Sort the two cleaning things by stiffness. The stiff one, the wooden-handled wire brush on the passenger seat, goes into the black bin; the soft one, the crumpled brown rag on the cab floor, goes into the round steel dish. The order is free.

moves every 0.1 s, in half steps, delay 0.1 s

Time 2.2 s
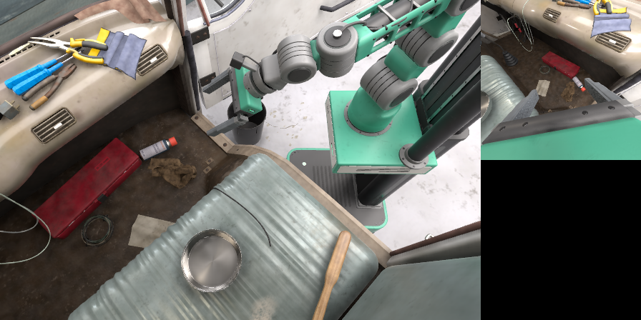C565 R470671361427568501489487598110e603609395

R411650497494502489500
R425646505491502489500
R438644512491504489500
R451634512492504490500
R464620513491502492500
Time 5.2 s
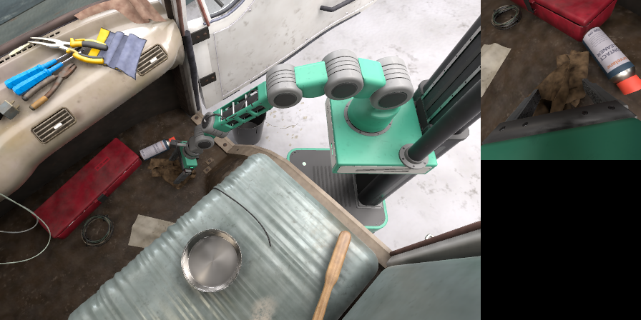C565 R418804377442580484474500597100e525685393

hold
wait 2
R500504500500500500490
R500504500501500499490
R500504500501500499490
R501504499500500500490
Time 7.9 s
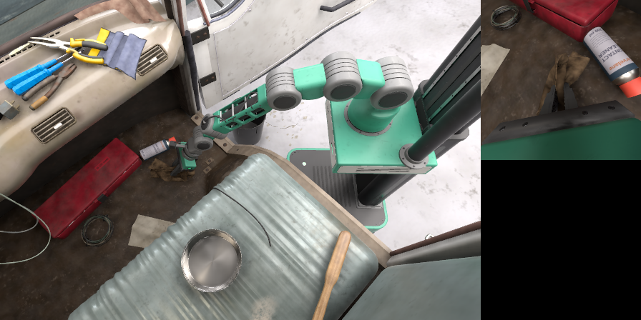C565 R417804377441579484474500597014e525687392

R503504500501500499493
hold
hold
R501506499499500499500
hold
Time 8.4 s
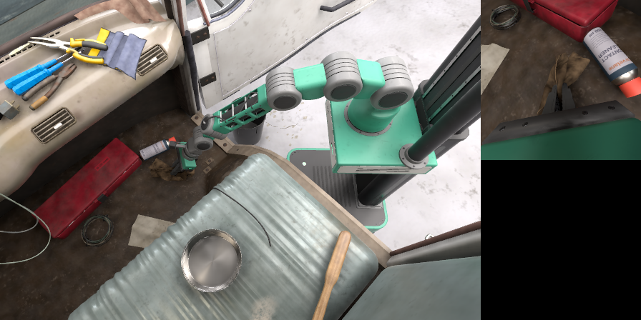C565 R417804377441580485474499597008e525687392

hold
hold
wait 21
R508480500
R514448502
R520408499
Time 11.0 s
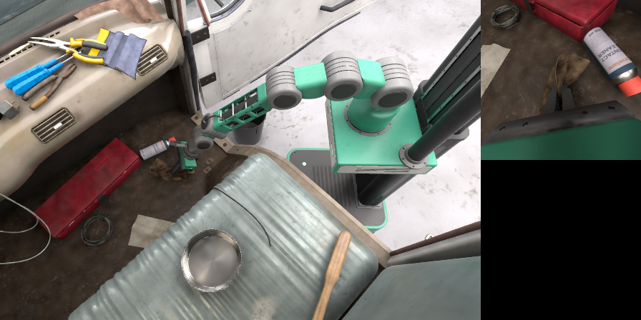C565 R418802377442580485474500597008e525686392

R524380495
R523364486
R526356480
R529358477
R530356476501498499500
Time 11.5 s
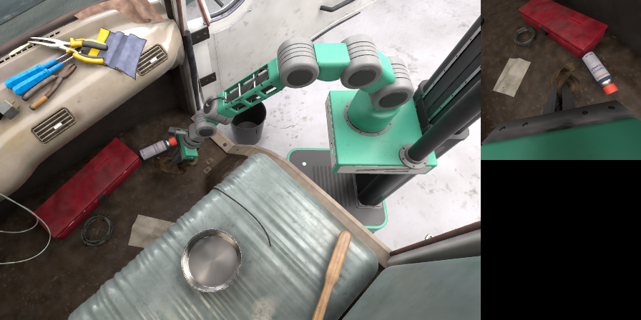C565 R424772375441579484474500597008e532659391

R531358477501496499500
R531354477500494500500
R536358476499494499500
R536356476499492499500
R538360475500492497500
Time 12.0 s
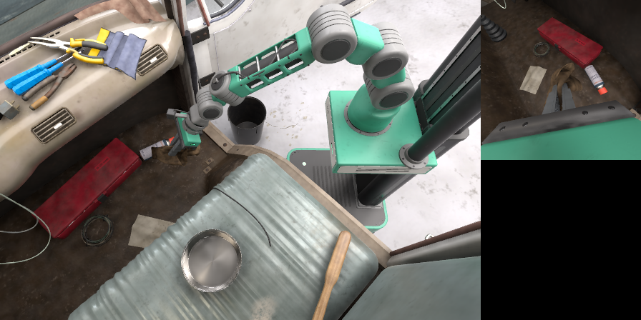C565 R432737369442579482471500596008e548634390

R538356475501492499500
R538358475501492499500
R536356476500492500500
R538356475499492499500
R538358475499492499500
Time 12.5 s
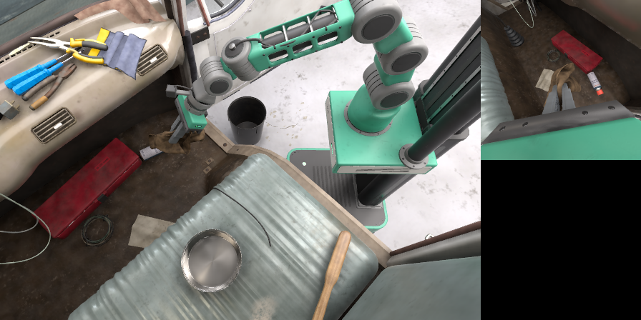C565 R441703363443579479465500594008e566620390

R538358475500492500500
R538358473500492500500
R539364460500490500500
R540372444499488499500
R538390416500486500500
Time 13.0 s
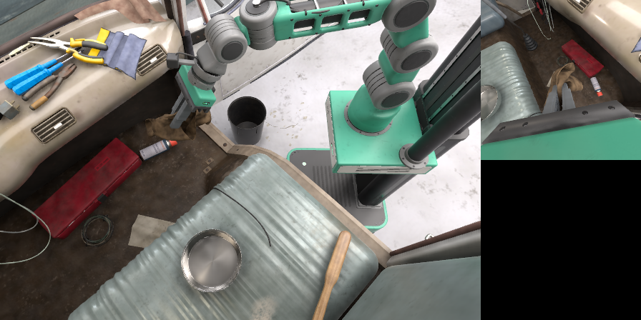C565 R451669355444579474458500591008e579613391

R539414392499486501500
R535450369499484501500
R530480360497484503500
R523508356497484503500
R518522355496486504500
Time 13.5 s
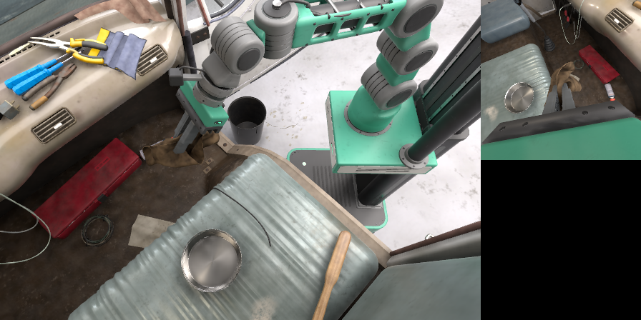C565 R459655326446578467447500585008e580612386

R518530355497486503500
R515530355496486504500
R516530358496486504500
R516532358496486504500
R516530366496486504500
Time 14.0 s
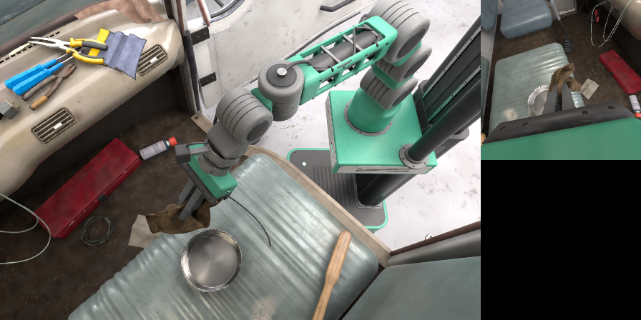C565 R462662290449576460438500578008e573617374

R514528378496488504500
R511520402496490502500
R506514430496492502500
R502508464
hold
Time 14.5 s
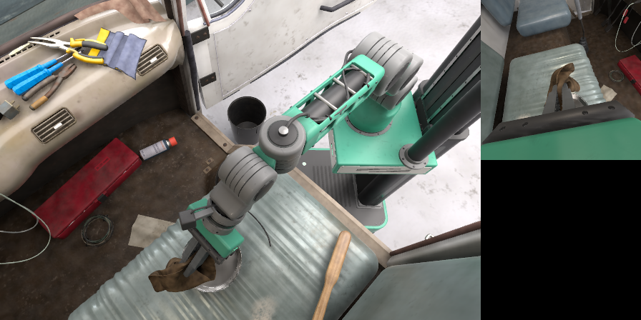C565 R465668265451574454431500573008e566626361

R500498500
hold
hold
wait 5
R500524503501500499500
R502550507503500497500
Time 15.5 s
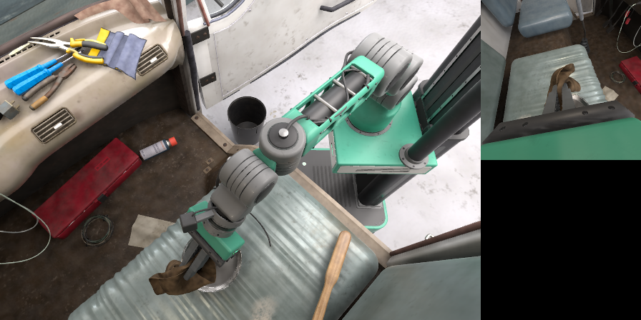C565 R465668264451574453431500572008e565627360

R505578510504500496500
R505586510504500496500
R505594513504500496500
R505594513506500497500
R511586515507500495500
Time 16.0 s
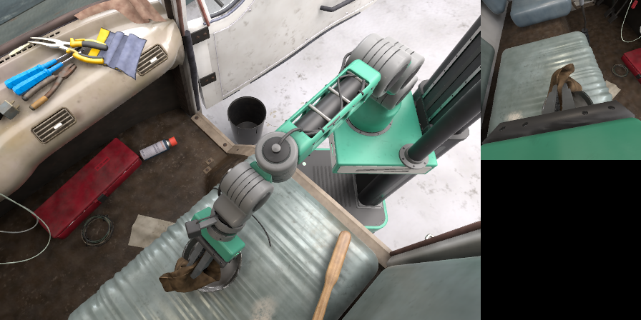C565 R466686266453576456431500573008e565628360

R519576515505500494500
R528554520505500494500
R537532522505500494500
R544516523505500494500
R546514523505500494500
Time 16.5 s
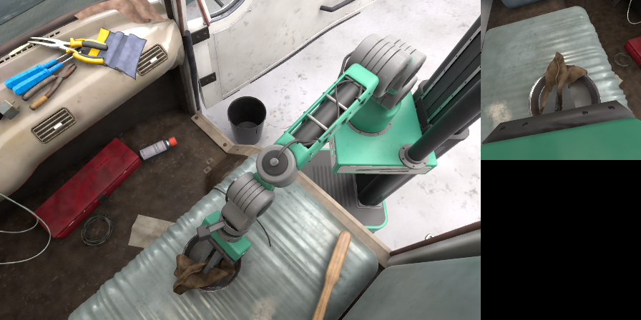C565 R471702270457580459431500573008e566627361

R545512522505500494500
R541512521505500494526
R526512513
R512510505
hold
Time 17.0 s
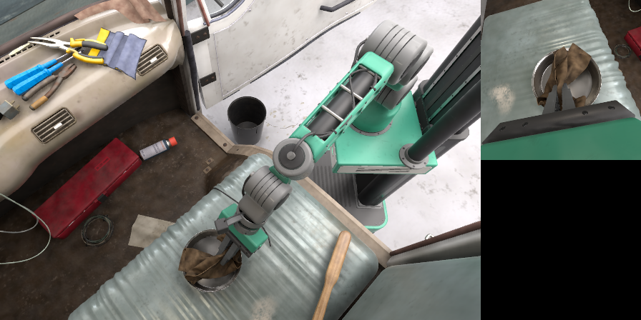C565 R480704275459583461431500573008e572623365

R501508501503500497500
R500508500
hold
hold
hold
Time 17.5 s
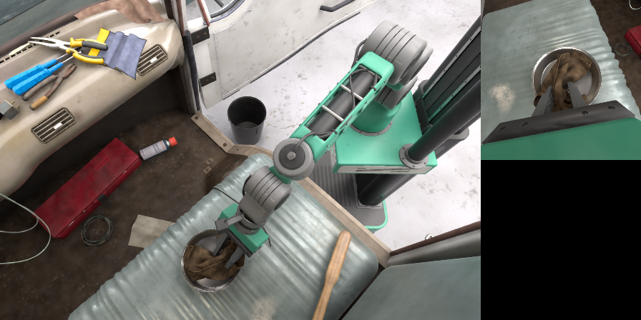C565 R481704275460584462431500573034e572623364

hold
R501484501
R504458504
R512422505500498500500
R526404510500496500526
R556406513499494501500
R589426515499490501500
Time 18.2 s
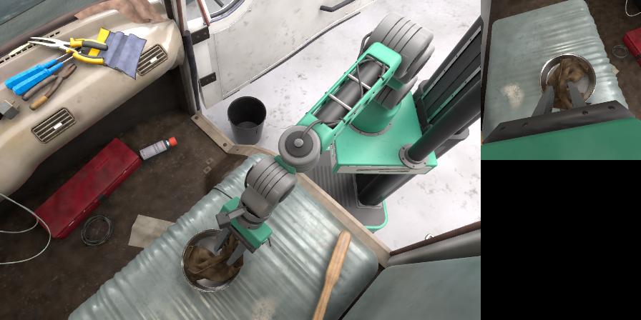C565 R483692276461584462430500572034e575620368

R615450515499486501500
R625468516499482501500
R628486516499482501500
R631494519499482501500
R634502522499482501500
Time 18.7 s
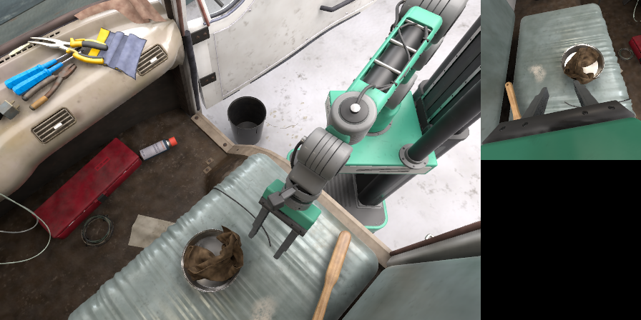C565 R510680280463582456423500564060e592612382

R631508522499482499500
R630516523499484499500
R626524525499484499500
R617526525500484500500
R604524522499486499500
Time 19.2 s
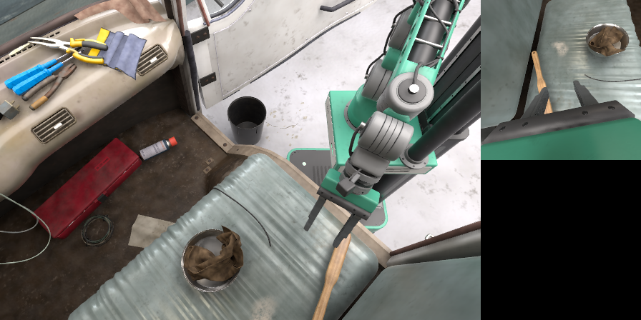C565 R542682285469580449415500552060e605611401

R582518517499488499500
R560514511499492499500
R531508507
R511504502501498499500
hold
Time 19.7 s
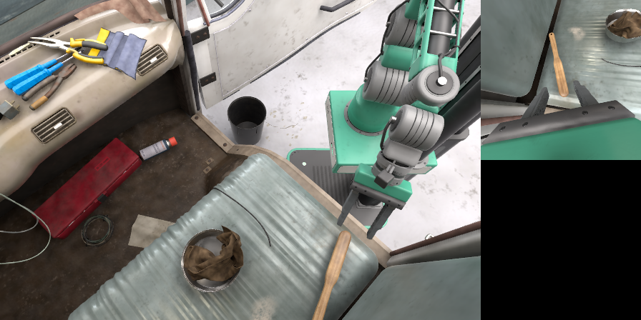C565 R560686289473579446411500545060e607613412

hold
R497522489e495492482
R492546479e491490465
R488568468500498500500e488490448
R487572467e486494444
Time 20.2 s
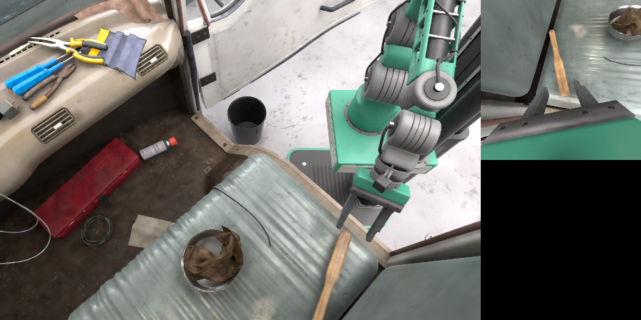C565 R560690287473580446411500545060e606612408

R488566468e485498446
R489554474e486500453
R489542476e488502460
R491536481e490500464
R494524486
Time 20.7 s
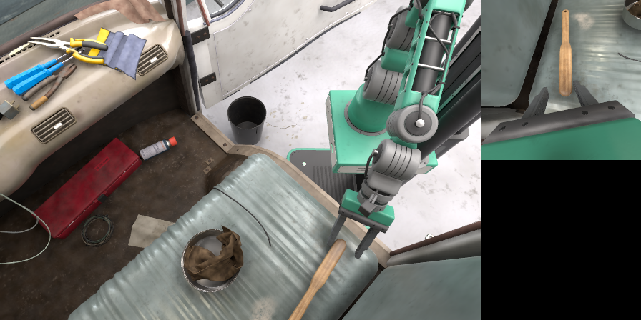C565 R557705280474580446410500544060e602611396

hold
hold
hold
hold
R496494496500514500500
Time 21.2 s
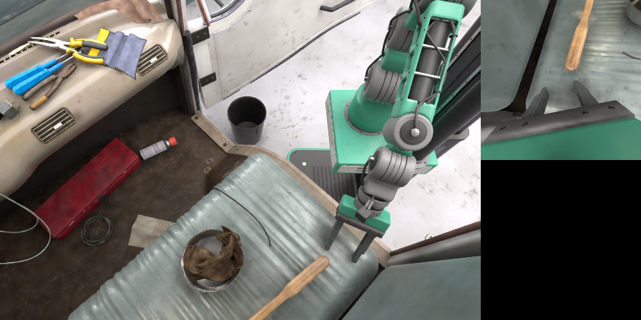C565 R556708278474580446410500544060e601611393

R490486493500530500500
R487478491500544500500
R481476491500552500500
R468480479500548500500
R452490467500542500500
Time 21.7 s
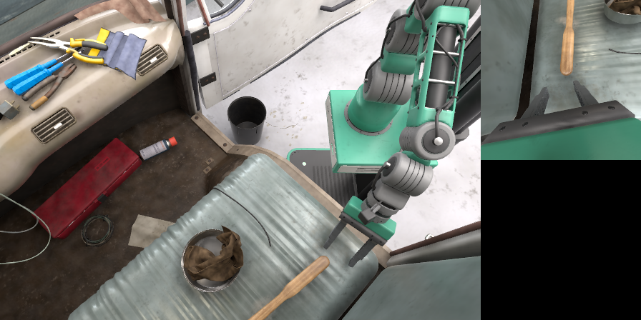C565 R553704277461580454424500565060e601611388

R444506463501528501500
R449514464500514503500
R457520470499506501500
R466522475
R481516485
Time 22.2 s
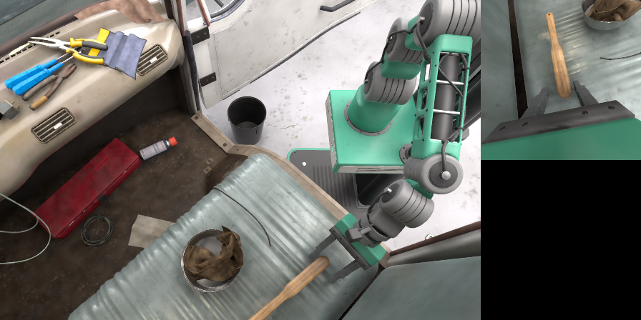C565 R541705268452580464441500580060e598614373

hold
hold
hold
hold
R484498497
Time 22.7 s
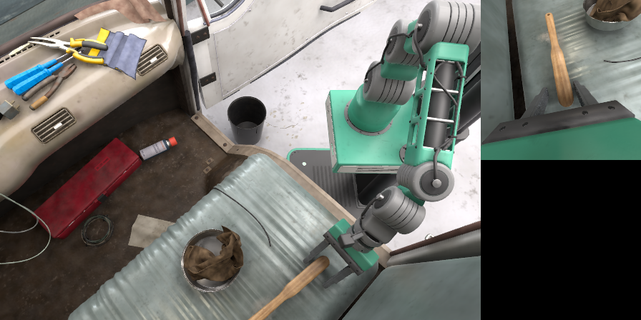C565 R539707267452580464441500581060e597615370

R471494493500498500460
R474496493500498500460
R490496496500498500460
hold
R501498501500500500460
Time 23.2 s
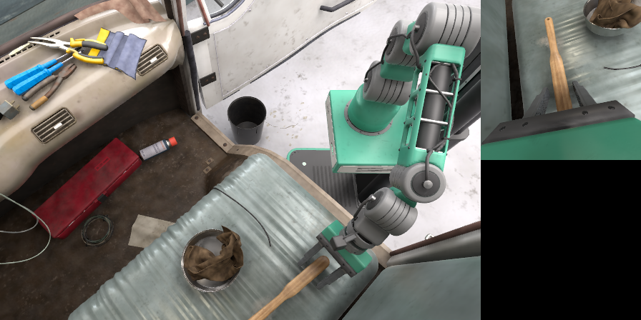C565 R535707265452580464440500580051e595615369

R499500501500500500460
R499500501500500500462
hold
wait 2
R497476503
R493446507
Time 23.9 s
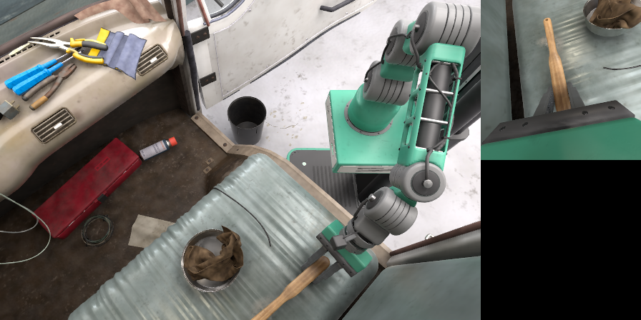C565 R535707266452580464440500580030e595615369

R484406515499504501500
R475390528496508499500
R457398553490524493500
R438420584484542488500
R425452607478556486500
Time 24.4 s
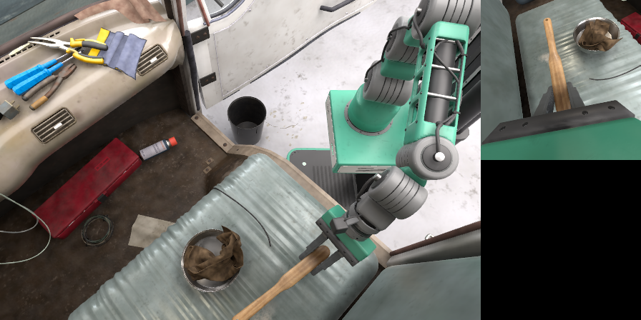C565 R530687271451580464445504584030e597612378

R419476616475562486500
R417488622472566486500
R418490623472566486500
R420490622471564487500
R420492622470566489500
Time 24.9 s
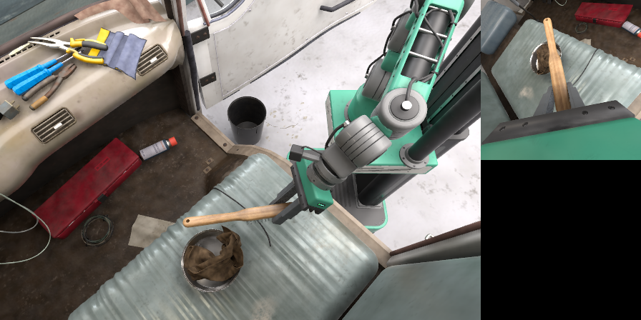C565 R511680300445580474495528596029e600610391

R418492623468566490500
R421492623470566492500
R426494627468568490500
R434496629467570492500
R446502634466570493500
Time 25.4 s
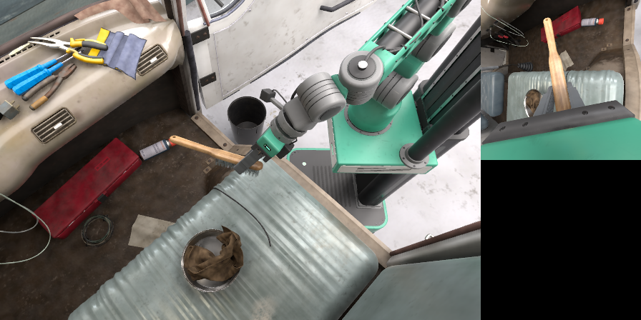C565 R492678331441579484548550572029e604610397

R456506638464572498500
R469510639464572498500
R477514641463574499500
R487518642463572499500
R499522642463572499500
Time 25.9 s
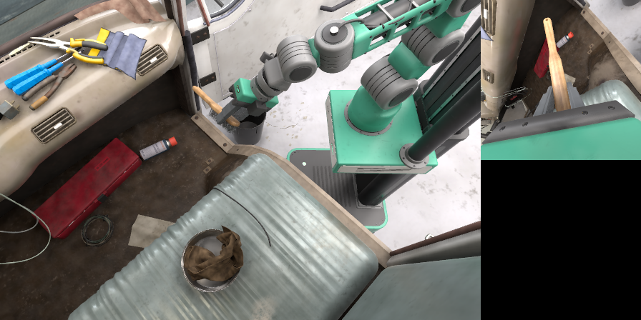C565 R482680365439579496578561513029e610611398

R506524643462572500500
R509526643463572502500
R510528641463572505500
R511526640463572505500
R511528642462574506500
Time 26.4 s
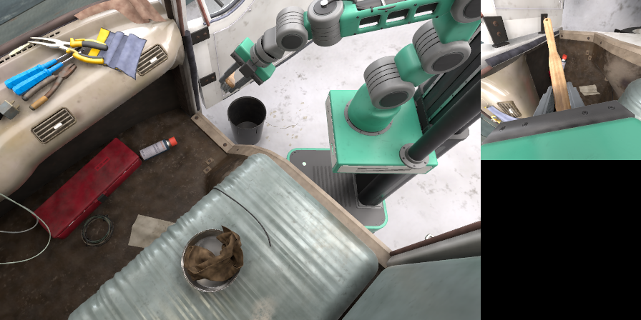C565 R484686400439579508564555447029e616612395

R511530642464572507500
R516538641465572512500
R524544635468570514500
R533558627471566517500
R541572618475560518500
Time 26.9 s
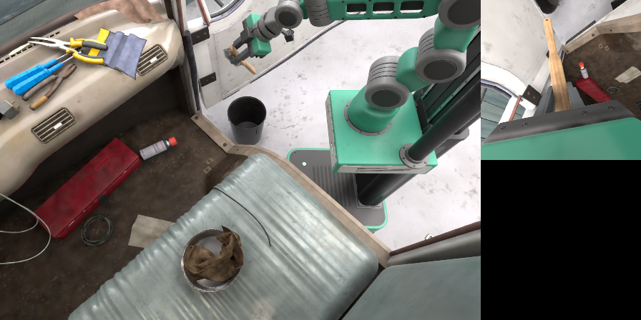C565 R488695434441578519514533407029e611612391

R550584602483552519500
R560594586487546520500
R564602566493538520500
R569612555497532521500
R572614546501526520500
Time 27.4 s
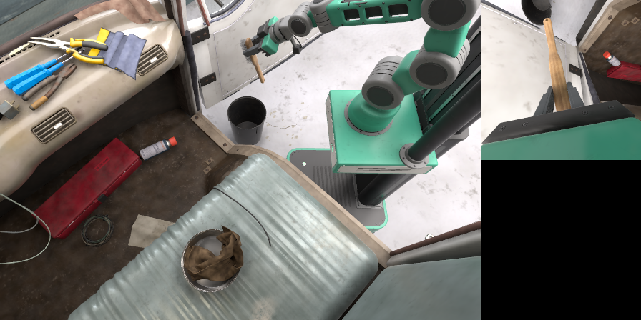C565 R501716458439572533468515407029e605614392

R573614539502522518500
R573614539504522520500
R574616537504522520500
R575618536504520520500e443570626
R573612536505520518500
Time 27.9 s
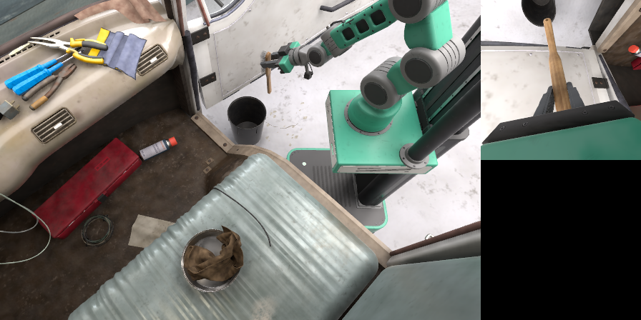C565 R519744469435560547447508416029e593621406

R570610536505520518500
R564598534505518518500
R554578524504514514500
R538554515505508510500
R519528506e522552520
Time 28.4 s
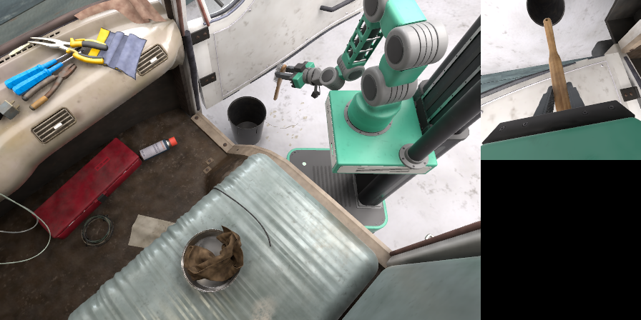C565 R535769477435549559433501425029e594649433

R507512501501502501500
hold
hold
hold
R500502500
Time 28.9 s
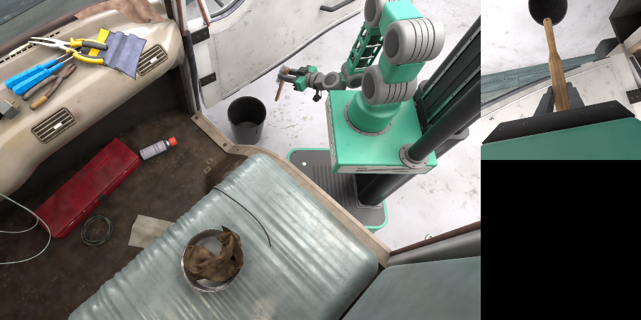C565 R537772478436547561432501427029e597655435

R499508499e500508500
R499518499e501518499
R501528499e501528499
R500536500e501536501
R500546500e500546503
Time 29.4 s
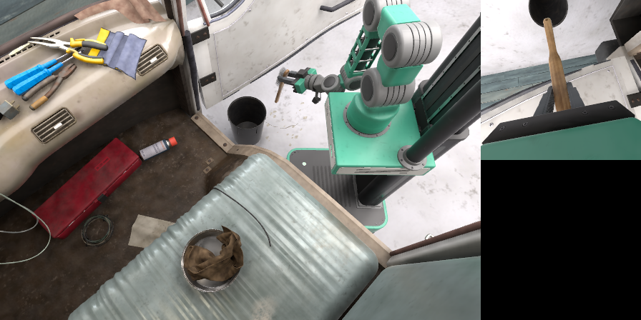C565 R537776478436547561432501427029e597659435

R500554500e500556503
R501554499e501554501
R500546500e500546500
R499542501e500542500
R500544500e500544500
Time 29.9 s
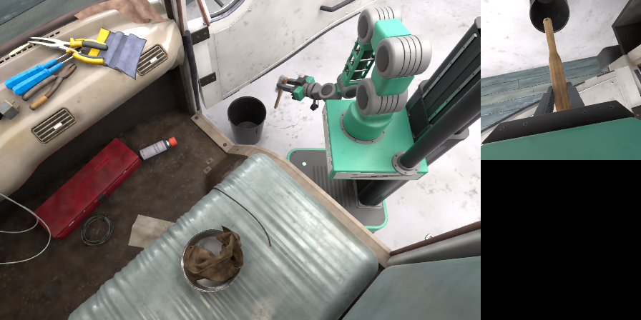C565 R537789478436547561432501427029e597671436

R500546500e501546499
R500546500e501546499
R500544500e501544499
R500544500e501544501
R500542500e500542500
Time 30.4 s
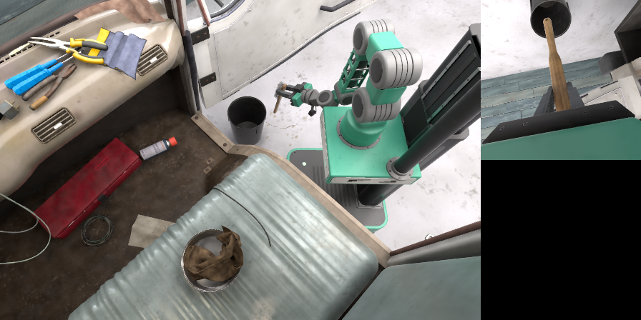C565 R537800478436547561432501427029e597682436

R500542500e500542500
R500540500e501540499
R500540500e500540500
R500540500e500540500
R500540500e500538500
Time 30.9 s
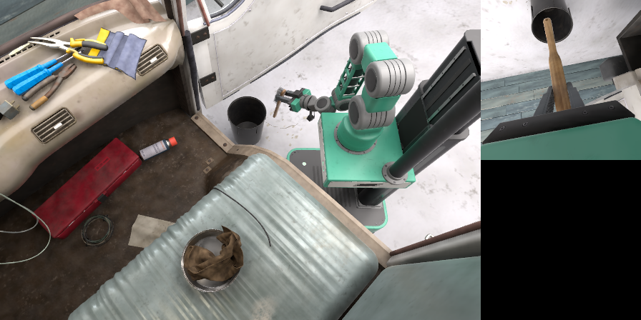C565 R537811478436547561432501427029e597693436

R500540500e501538499
R500540500e500540500
R501538499e501538501
R501536499e501536501
R500534500e501534499
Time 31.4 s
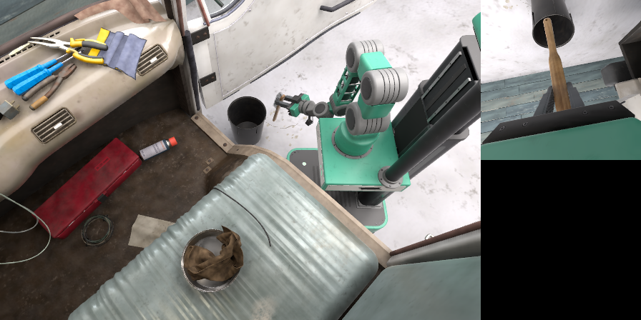C565 R537821478436547561432501427029e597703436

R500536500e500534500
R500534500e500534500
R500534500e500532500
R500532500e501532499
R500532500e500532500
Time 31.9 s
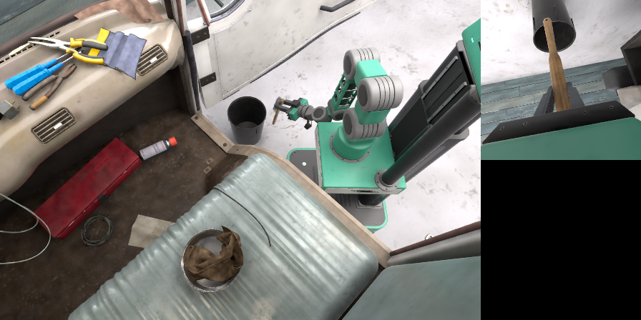C565 R537829478436547561432501427029e597711436

R500530500e500532500
R500526500e500528497
R500518500e500518494
R501510499e500510494
Re500502500
